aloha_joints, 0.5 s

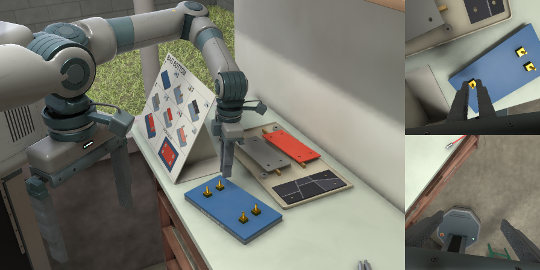R joints 119 30 -102 113 -66 84 -102, 512 -102 352, 0 0 -100, 0 -100 0, 128. L joints 67 83 -85 124 82 -77 87, 397 451 82, -6 -6 -100, 72 -69 0, 16. Torso joints 739. Camera 969 -434 809, -51 70 -50, 82 56 -5
[1.173, 1.456, -1.487, 2.170, 1.438, -1.345, 1.527, 0.13, 2.076, 0.526, -1.780, 1.964, -1.150, 1.462, -1.772, 1.00, 0.739]

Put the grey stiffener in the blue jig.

[1.327, 1.338, -1.563, 1.877, 1.468, -1.457, 0.278, 0.42, 2.078, 0.526, -1.778, 1.963, -1.146, 1.465, -1.773, 1.00, 0.737]
